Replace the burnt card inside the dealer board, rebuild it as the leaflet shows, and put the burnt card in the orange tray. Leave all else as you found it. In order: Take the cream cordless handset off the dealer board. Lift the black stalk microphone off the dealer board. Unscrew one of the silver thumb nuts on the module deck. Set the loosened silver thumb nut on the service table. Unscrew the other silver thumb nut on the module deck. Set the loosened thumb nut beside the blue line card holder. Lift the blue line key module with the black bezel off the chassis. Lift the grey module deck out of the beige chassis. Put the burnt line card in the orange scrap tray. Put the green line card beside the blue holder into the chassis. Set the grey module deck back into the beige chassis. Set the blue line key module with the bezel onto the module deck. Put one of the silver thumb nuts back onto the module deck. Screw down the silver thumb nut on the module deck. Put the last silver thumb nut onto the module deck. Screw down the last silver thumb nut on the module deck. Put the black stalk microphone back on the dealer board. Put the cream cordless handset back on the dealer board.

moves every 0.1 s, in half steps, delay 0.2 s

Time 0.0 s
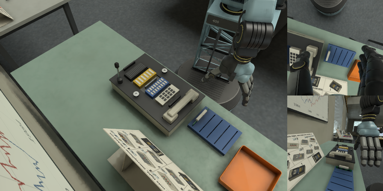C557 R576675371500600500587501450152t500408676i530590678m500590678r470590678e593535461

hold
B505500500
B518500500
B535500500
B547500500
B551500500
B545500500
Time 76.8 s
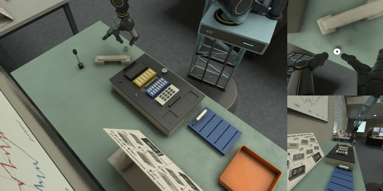C557 R467701476500600500411500545040t500467675i530626656m500530677r470626656e542543462

R555482438500576498500
R553486438500576500500
R552486440500574500500
R552486440500572500500
R552488442500572498500
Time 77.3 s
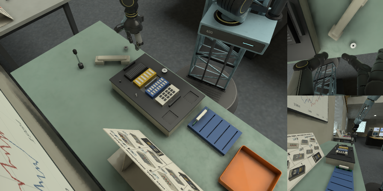C557 R480694461499600500458500591041t500466676i530625657m500531678r470625657e558539450

R550488441500572498500
R548488443500570500500
R550488443500570500500
R550488443500570500500
R548488443500568500500
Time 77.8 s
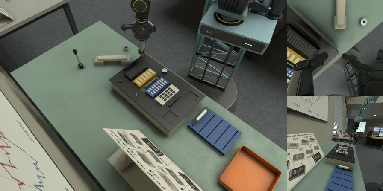C557 R493691446499600500519500598041t500466676i530625657m500531678r470625657e572537441

R547490445500568498500
R549490445498568498500
R548490443500568500500
R550490443500568500500
R549492445500568500500
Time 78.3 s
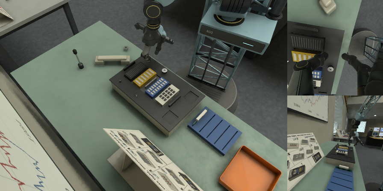C557 R505688432500600500572500569041t500466676i530625657m500531678r470625657e588537433

R547498447498568500500
R540504454500558500500
R527512468500538500500
R513514484500520500500e515516472
Re503510482
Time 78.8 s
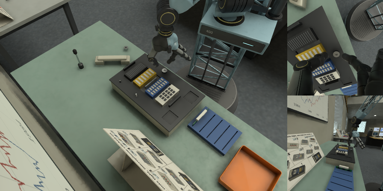C557 R517688419499600500598500520041t500466676i530625657m500531678r470625657e602540423

hold
R500500500
hold
hold
R500506500t500502500m500498500e499508492
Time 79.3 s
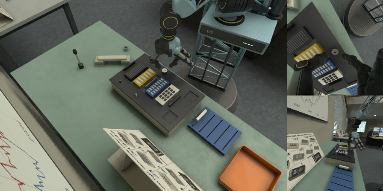C557 R518689418500600500599500515041t500466676i530625657m500531678r470625657e602542421

R500514500t500503499i500499501m500495499r500499501e500516478
R502528500500500498500t500513496i500497503m500480494r500496503e498526461
R502534500t500502500i500499500m500499500r500499500e497534453
R500532502t500508499i500499501m500490498r500499501e499532455
R500522500t500496502i500502498m500509503r500503498e501524468
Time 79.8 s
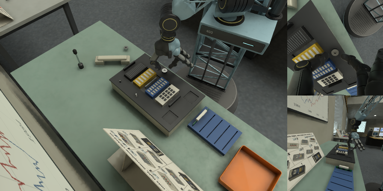C557 R518693418500600500599500515025t500472674i530623658m500520675r470623659e602546414

R500510500e501512484
Rm500509502e501504494
Ri500502498m500504501
hold
hold
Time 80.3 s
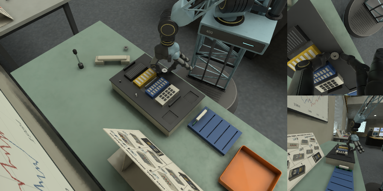C557 R518697418500600500599500515034t500471676i530622659m500528678r470624658e602550410

Rt500507500i500504496m500490500r500503497
hold
Ri500504496
Rt500505500i500504496m500496500
Rt500507499m500494499
Rt500510499m500491499
Rt500511498m500489498
Rt500512497m500486496
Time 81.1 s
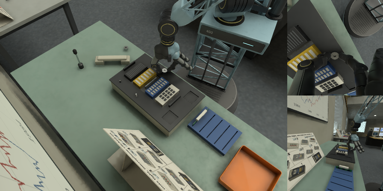C557 R518697418500600500599500515023t500475676i530623659m500521679r470624658e602550410

Rt500513496m500484495
Rt500514494m500483493
hold
hold
hold
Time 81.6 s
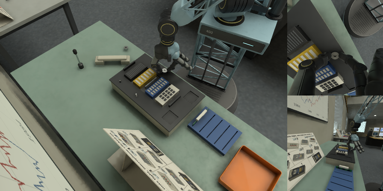C557 R518697417500600500599500515021t500477677i530623659m500521679r470624658e602550410

R502502500500458500500t500501499m500496498
R502502502500416500500m500494497
R502500502498394500500t500503498m500493496
R500500500500392500500t500505498m500491496
R500500498500392500500t500508498m500490497
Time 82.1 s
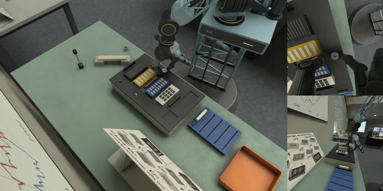C557 R518697418500600500582500557022t500475676i530623659m500520678r470624658e597544417

R500498500500392498500t500509498m500489498
R500498500500392498500
R500500500500392500500
R502500498500394500500
R502500500500394500500
